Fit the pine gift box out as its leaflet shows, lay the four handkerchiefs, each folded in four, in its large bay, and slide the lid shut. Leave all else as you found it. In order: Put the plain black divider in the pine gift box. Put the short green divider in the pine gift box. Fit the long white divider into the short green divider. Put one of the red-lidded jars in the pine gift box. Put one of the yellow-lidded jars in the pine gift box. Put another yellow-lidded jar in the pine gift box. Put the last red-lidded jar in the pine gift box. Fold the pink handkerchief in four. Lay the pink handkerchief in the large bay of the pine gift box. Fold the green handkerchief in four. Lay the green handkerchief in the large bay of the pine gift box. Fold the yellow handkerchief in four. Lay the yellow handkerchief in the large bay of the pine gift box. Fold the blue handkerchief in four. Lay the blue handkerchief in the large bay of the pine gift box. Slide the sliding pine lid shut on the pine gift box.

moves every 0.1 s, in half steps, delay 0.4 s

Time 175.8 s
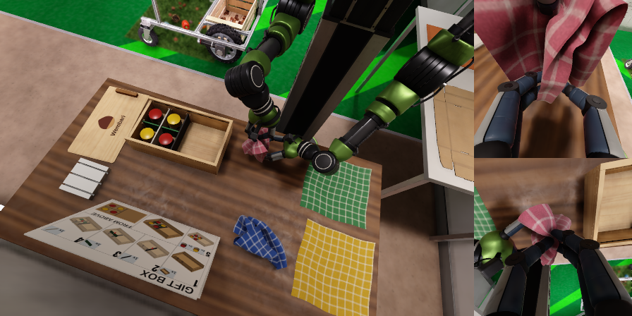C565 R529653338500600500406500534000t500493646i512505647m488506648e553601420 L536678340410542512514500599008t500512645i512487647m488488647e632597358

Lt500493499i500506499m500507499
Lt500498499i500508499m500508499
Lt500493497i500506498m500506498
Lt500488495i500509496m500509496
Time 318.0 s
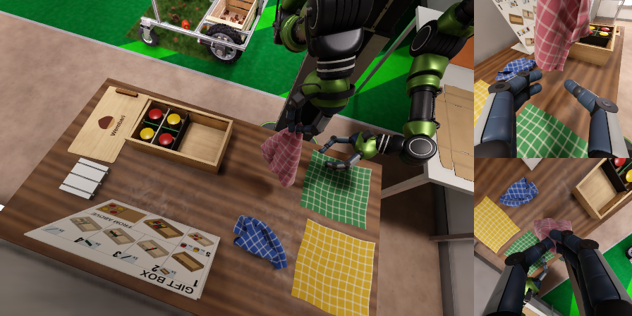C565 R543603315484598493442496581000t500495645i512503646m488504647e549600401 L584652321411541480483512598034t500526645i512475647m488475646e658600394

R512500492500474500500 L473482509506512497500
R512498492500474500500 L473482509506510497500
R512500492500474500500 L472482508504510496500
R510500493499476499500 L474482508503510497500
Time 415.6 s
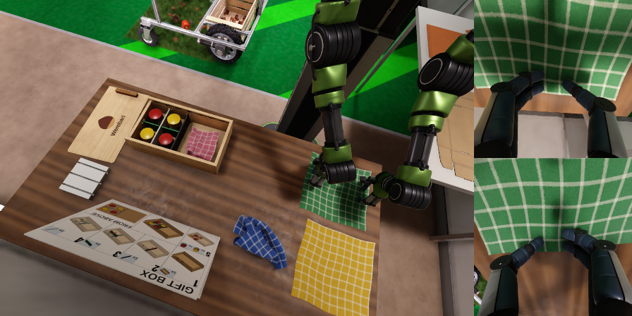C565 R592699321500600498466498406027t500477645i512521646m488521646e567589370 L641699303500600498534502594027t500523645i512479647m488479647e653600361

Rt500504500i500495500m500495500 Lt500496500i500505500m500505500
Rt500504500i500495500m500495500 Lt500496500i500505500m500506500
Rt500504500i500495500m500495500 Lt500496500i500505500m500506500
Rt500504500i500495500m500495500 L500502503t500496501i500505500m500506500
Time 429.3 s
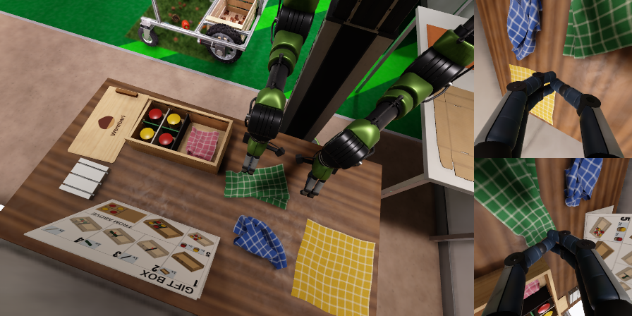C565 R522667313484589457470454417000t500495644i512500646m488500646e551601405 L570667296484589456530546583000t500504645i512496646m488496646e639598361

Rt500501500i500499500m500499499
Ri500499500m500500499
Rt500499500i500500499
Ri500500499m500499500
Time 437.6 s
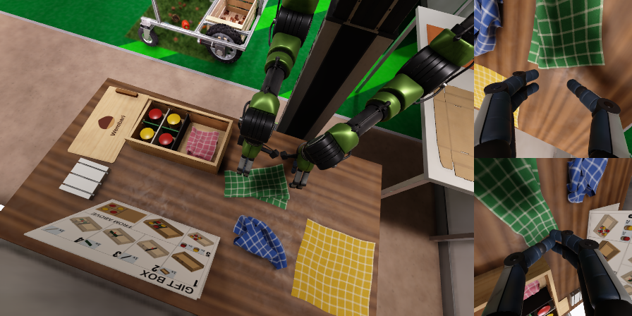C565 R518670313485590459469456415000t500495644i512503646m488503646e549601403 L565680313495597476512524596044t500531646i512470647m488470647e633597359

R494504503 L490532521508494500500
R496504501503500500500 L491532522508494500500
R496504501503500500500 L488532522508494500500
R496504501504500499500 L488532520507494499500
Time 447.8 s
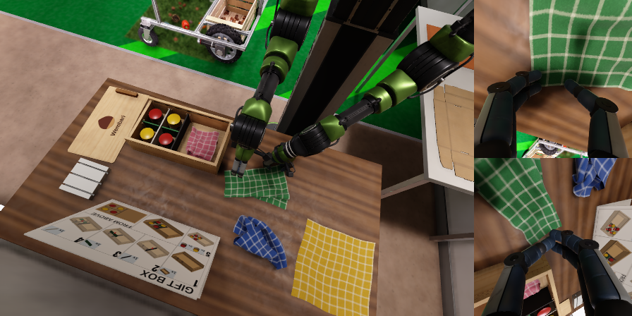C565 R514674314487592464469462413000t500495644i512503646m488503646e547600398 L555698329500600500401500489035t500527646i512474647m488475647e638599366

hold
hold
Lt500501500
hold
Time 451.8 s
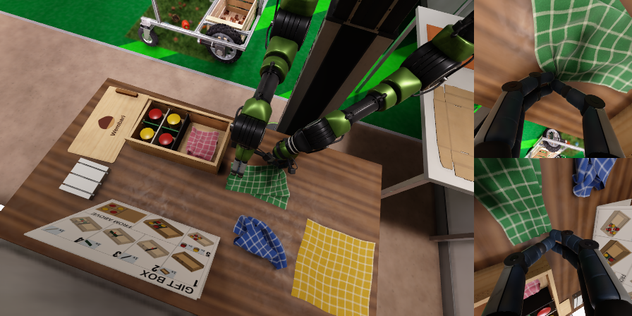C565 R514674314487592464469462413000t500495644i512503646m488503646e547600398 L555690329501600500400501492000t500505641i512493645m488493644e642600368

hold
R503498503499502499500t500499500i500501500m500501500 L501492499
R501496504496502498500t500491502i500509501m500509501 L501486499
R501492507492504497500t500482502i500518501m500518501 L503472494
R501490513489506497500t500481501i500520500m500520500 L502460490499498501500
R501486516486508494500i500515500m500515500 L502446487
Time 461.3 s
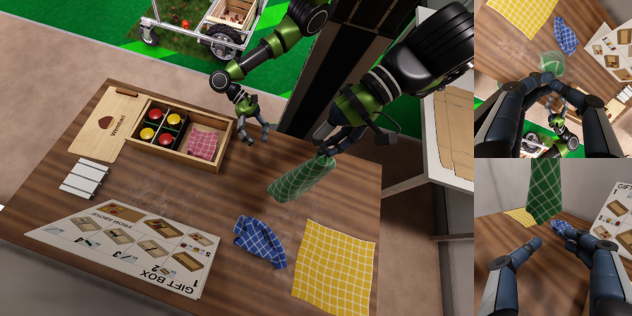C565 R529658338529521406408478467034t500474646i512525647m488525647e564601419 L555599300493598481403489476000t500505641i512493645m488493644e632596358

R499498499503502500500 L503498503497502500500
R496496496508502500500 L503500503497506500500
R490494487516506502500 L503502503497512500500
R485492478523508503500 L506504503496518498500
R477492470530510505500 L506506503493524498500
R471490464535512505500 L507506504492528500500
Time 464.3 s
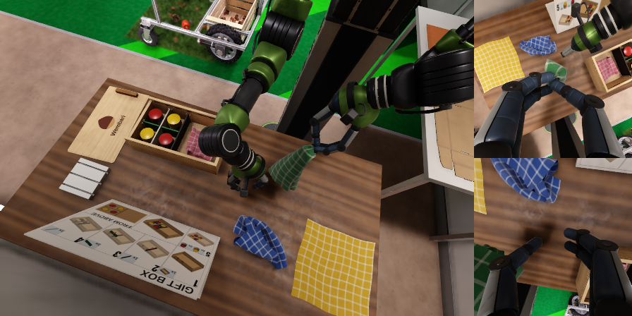C565 R520659297506599491401507511034t500474646i512525647m488525647e537595383 L557609308466589470432498573000t500504641i512493645m488493644e643600364

R557506484524498502500 L500508517490532504500
R558506483523500501500 L500508517490532504500
R557508484523500501500 L500508517489532503500
R557508484523500501500 L501508516487530504500
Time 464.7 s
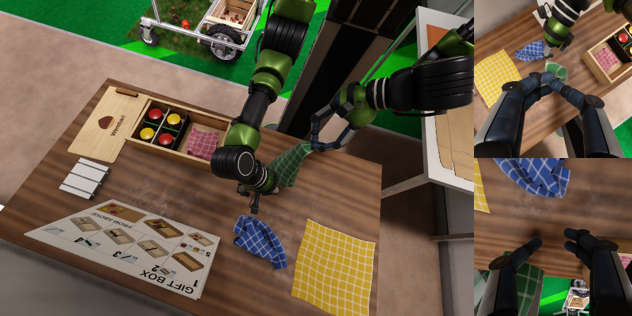C565 R528661293506600506401505514034t500474646i512525647m488525647e537590373 L557610310458586471448503585000t500504641i512493645m488493644e645600365

R554506487521500502500 L500506514490528504500
R548504490518500502500 L501506513490526504500
R536502494513500502500 L500504511494520503500
R524500496508498500500 L500502508496514501500
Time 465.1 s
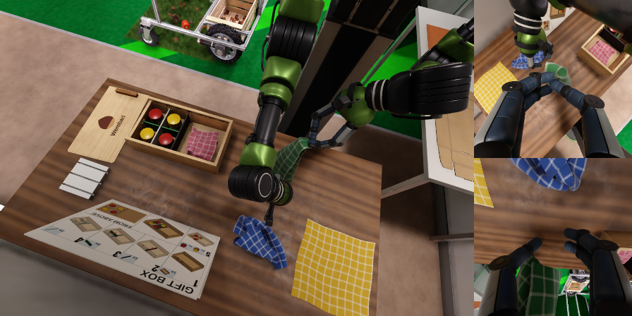C565 R537662290505598519401503514034t500474646i512525647m488525647e539585363 L556612313451583474464507593000t500504641i512493645m488493644e646600366

R513500499
hold
R503498503500500500500
hold
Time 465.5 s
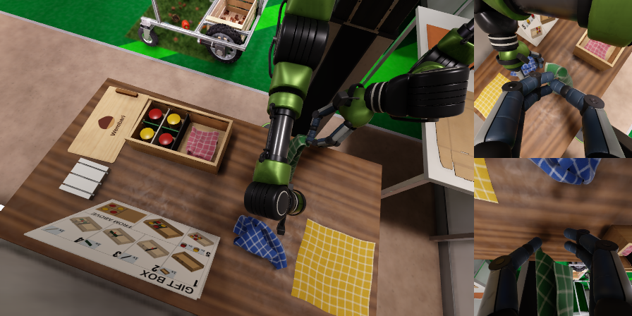C565 R545663288504595530401500514034t500474646i512525647m488525647e541579354 L556613315446581477477511597000t500504641i512493645m488493644e646600366

hold
L501500501499500501500
hold
hold
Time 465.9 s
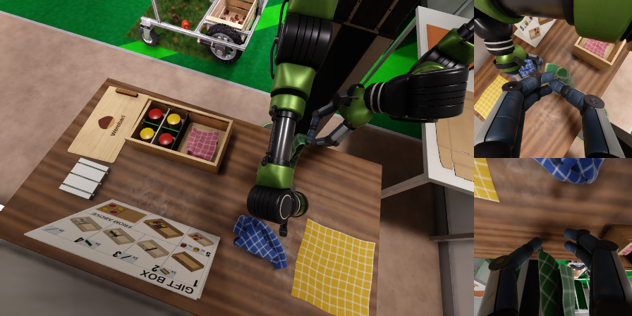C565 R546664288504595531401500513034t500474646i512525647m488525647e541577351 L556613315446581478479512597000t500504641i512493645m488493644e646600366

hold
hold
hold
R500498503
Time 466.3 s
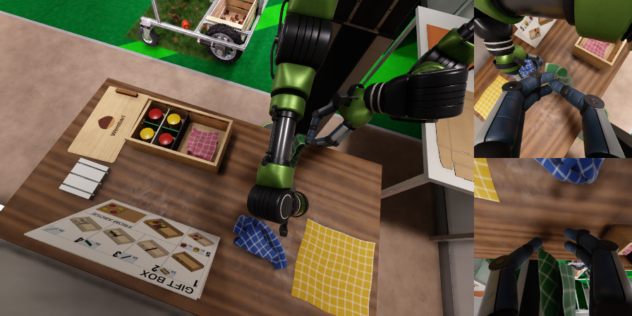C565 R546663288504595531401500513034t500474646i512525647m488525647e541577351 L556613315445581478479512597000t500504641i512493645m488493644e646600366

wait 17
R503496506503498500500
R503494509503496500500
R505490514506492500500
R507486519508488500500
R512482524513484502500
R512478527516480502500
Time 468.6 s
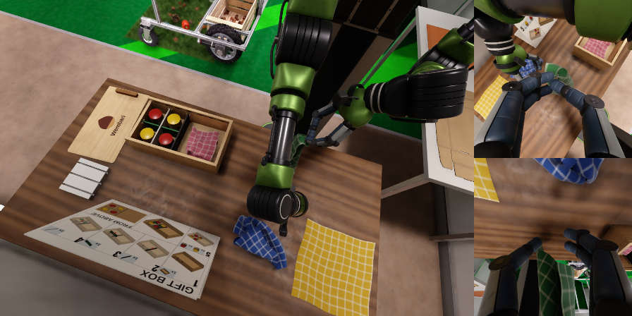C565 R546664288504595531401500513034t500474646i512525647m488525647e541576351 L556613315445581478479512597000t500504641i512493645m488493644e647600366

R513478531517478500500
R511480531517478500500t500501500i500499500m500499500
R509484533514482500500
R503488533
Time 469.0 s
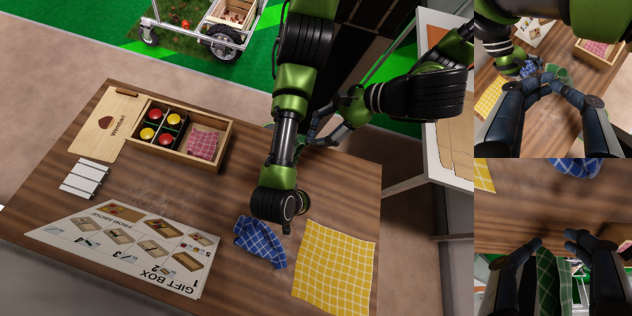C565 R546662290502594535400500507034t500474646i512525647m488525647e542576351 L556613315445581478479512597000t500504641i512493645m488493644e647600366

R498492532
R494496531
R491498531
R491498531
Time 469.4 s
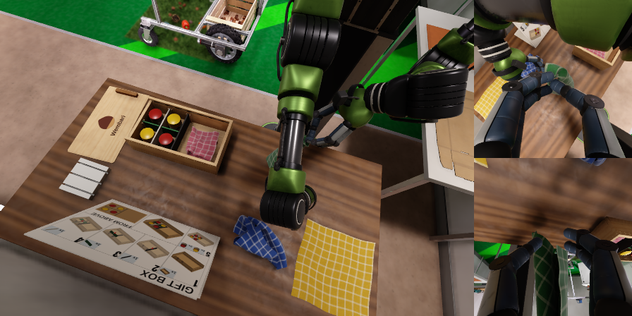C565 R548659295497590544400499495033t500475645i512524647m488525647e544575349 L556613315445581478479512597000t500504641i512493645m488493644e647600366

R491498531 L501498501
R492498530
R494500528
R494500525
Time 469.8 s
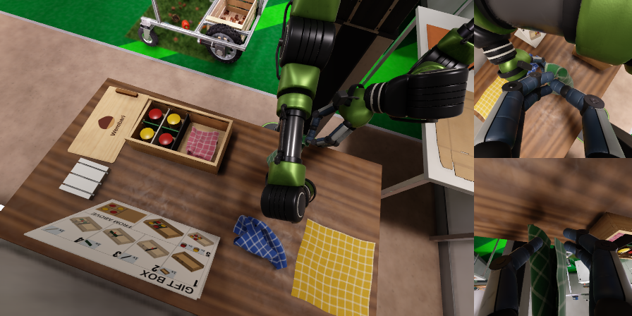C565 R547658300496589545400499493032t500475645i512524647m488524647e544580355 L556613315445581478479512597000t500504641i512493645m488493644e647600366

R495498518
R497498514
hold
hold
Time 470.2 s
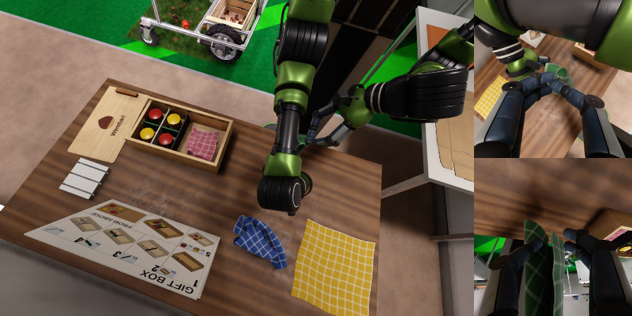C565 R546658304496589545400499493032t500475645i512524647m488524647e544584360 L556613315445581478479512597000t500504641i512493645m488493644e646600366

hold
R500500506499500499500t500501500m500499500
R498500510497502497500i500499500
hold
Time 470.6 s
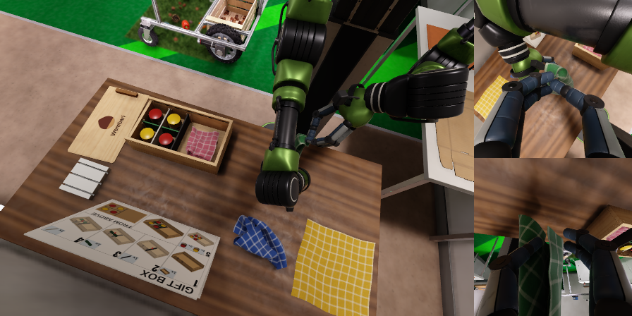C565 R545658307496589545400499493032t500475645i512524647m488524647e544586363 L556613315445581478479512597000t500504641i512493645m488493644e646600366

hold
hold
hold
hold
hold
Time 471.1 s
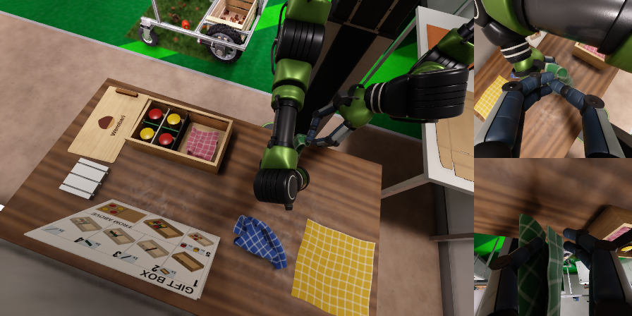C565 R545658307497590544400500494030t500476645i512523647m488523647e544587364 L556613315445581478479512597000t500504641i512493645m488493644e646600366

Rt500504500i500496500m500496500
Rt500505500i500495500m500495500
Rt500505500i500495500m500495500
Rt500505500i500495500m500495500
Rt500505500i500495500m500495500
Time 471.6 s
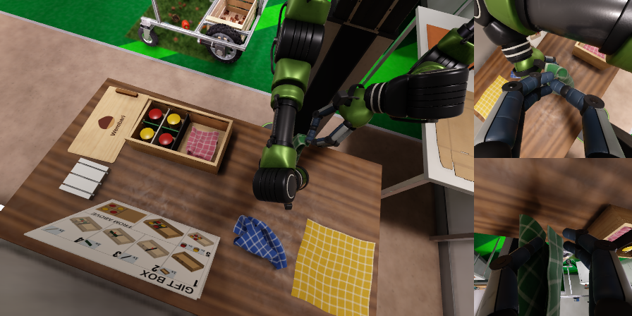C565 R545658308498590544400500494030t500476645i512523647m488523647e544587365 L556613315445581478479512597000t500504641i512493645m488493644e646600366

Rt500505500i500495500m500495500
Rt500505500i500495500m500495500
Rt500505500i500495500m500495500
Rt500505500i500495500m500495500
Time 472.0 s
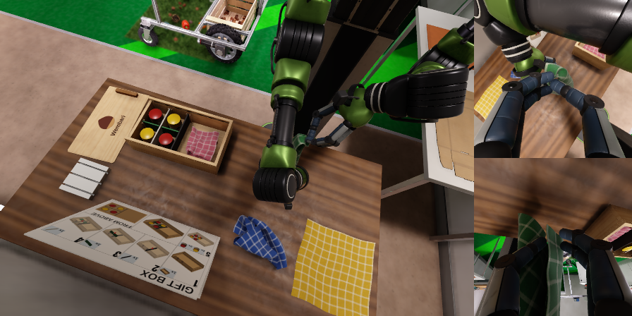C565 R545658308498590544400500494018t500482645i512517647m488517647e544587365 L556613315445581478479512597000t500504641i512493645m488493644e646600366

Rt500505500i500495500m500495500
Rt500505500i500495500m500495500
Rt500505500i500495500m500494500
Rt500505500i500495500m500494500
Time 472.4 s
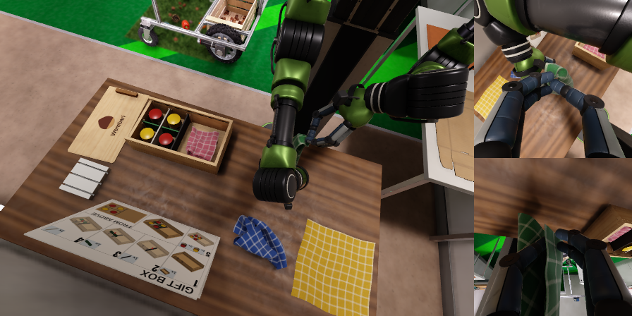C565 R545658308498590544400500494006t500488645i512512647m488512647e544587365 L556613315445581478479512597000t500504641i512493645m488493644e646600366

Rt500505500i500494500m500494500
Rt500504499i500496499m500496499
Rt500510495i500492496m500491496
Rt500518491i500486493m500485493
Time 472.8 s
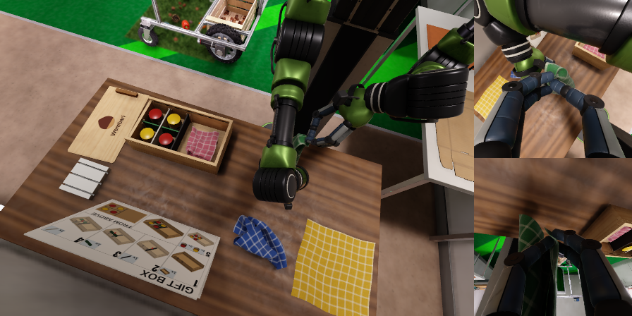C565 R545658308498590544400500494000t500493646i512507647m488507647e544587365 L556613315445581478479512597000t500504641i512493645m488493644e646600366

Rt500523487i500482491m500481490
hold
hold
Rt500522488
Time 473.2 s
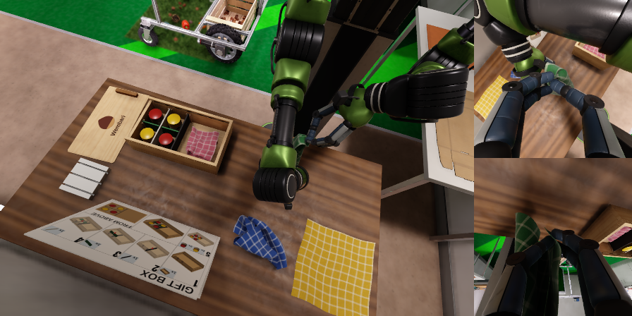C565 R545658308498590544400500494000t500494647i512506648m488506648e544587365 L556613315445581478479512597000t500504641i512493645m488493644e646600366

hold
hold
hold
hold
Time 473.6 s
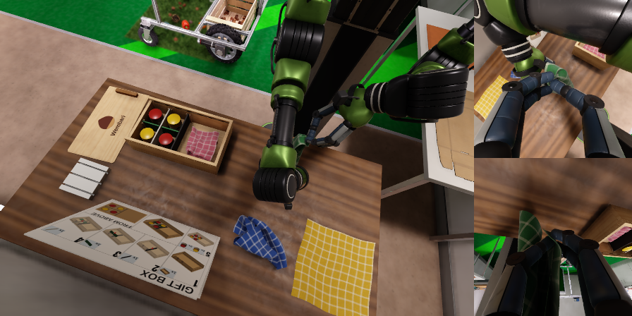C565 R545658308498590544400500494000t500494646i512505647m488505648e544587365 L556613315445581478479512597000t500504641i512493645m488493644e646600366

hold
hold
R500496503499502501500 L503498503
R496494504499506501500 L504498504499500499500
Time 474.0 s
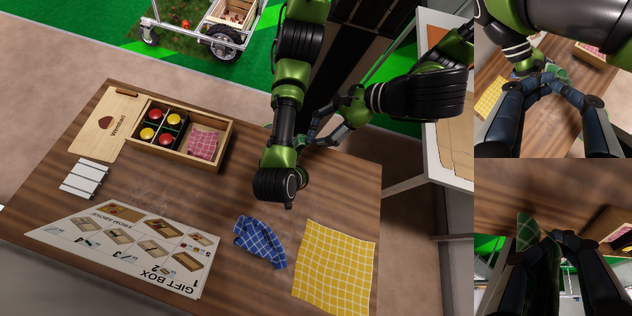C565 R545658308498590544400500494000t500494646i512505647m488505648e544587365 L556613315445581478479512597000t500504641i512493645m488493644e646600366

R491490505497514503500 L508500506
R486488508496520504500 L511500509496500498500
R480484511494526506500 L514500509493502498500
R477482514493530504500 L517498509493502498500
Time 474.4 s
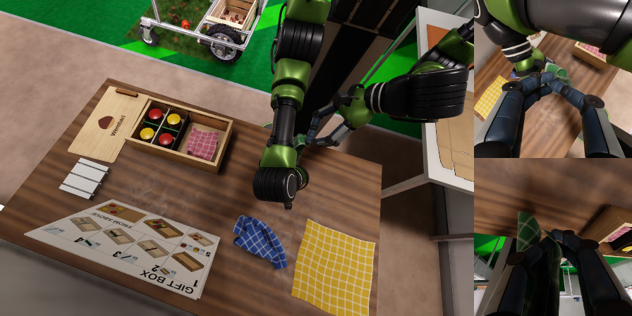C565 R545658308498590544400500494000t500494646i512505647m488505648e544587365 L556613315445581478479512597000t500504641i512493645m488493644e646600366

R476478512493532504500 L518500510493502498500
R476478512493534504500 L518500510494502497500
R476478512493534507500 L520500509494502497500
R476480512493534507500 L520502509494502497500
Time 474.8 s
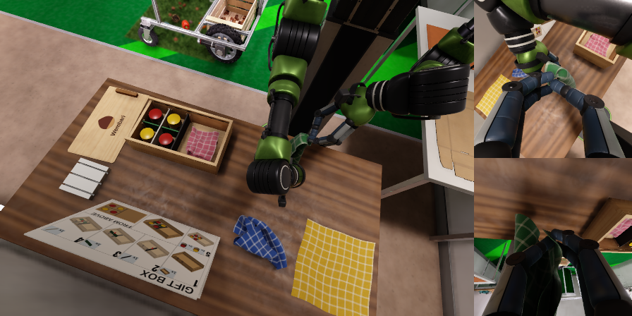C565 R542656309500591542400498506000t500494646i512505647m488505648e543589369 L557613316446581476479515597000t500504641i512493645m488493644e648600367

R477480516493534507500 L520504509493500498500
R477480519493534507500 L520506509492500497500
R478478524491534508500 L518508508490502496500
R480478528491532511500 L520510506489502494500
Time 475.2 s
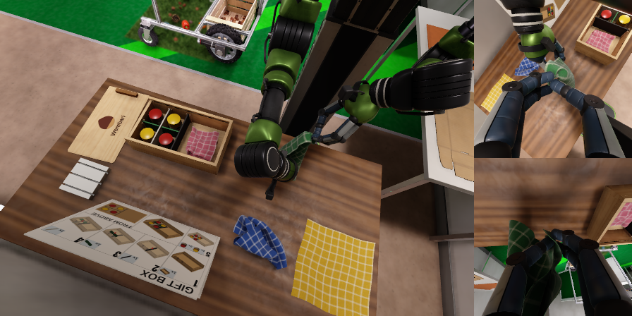C565 R538653310506593537403496525000t500494646i512505647m488505648e542593376 L560613317447580474481519596000t500504641i512493645m488493644e650601369

R481478532491532514500 L520512506487502493500
R484478535491532514500 L520514506487502493500
R485478536491532514500 L520516503486502491500
R485478536491530514500 L520520503486502491500
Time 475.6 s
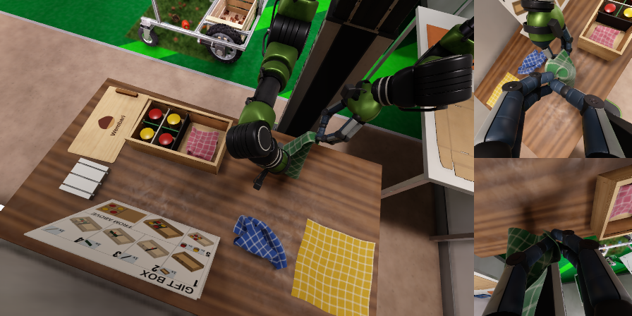C565 R534650313509594532410493544000t500494646i512505647m488505648e543596384 L563614318448580470482523595000t500504641i512493645m488493644e652601372

R484478538491530514500 L520520503486502491500
R484478538493530515500 L518520505487500493500
R485478536493532515500 L518518505487500493500
R488478536491532514500 L518518505487500493500
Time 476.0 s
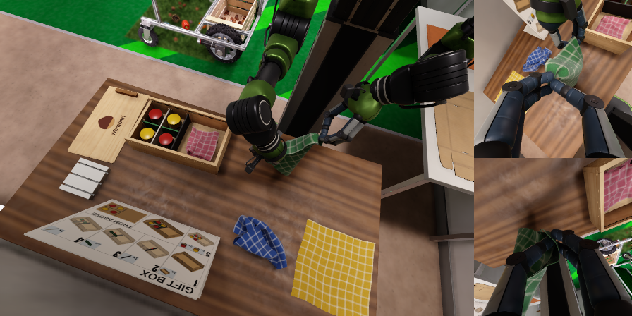C565 R531646318506597525421490560000t500494646i512505647m488505648e545599393 L567617318451580465484531594000t500504641i512493645m488493644e655601374

R491478537491532514500 L518520505488502490500
R493478537491532514500 L518522508488502490500
R496476537493532515500 L515522510488502490500
R499476534494532514500 L517522512488502490500
